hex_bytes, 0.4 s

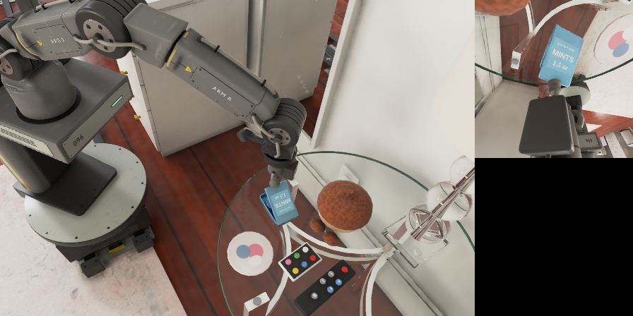R 92 661 451, 0 100 -1, -42 0 -91, 40. Base. Camera 741, 1 78 62, 100 -1 0

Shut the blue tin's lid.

74477E9E0800800800000800800800
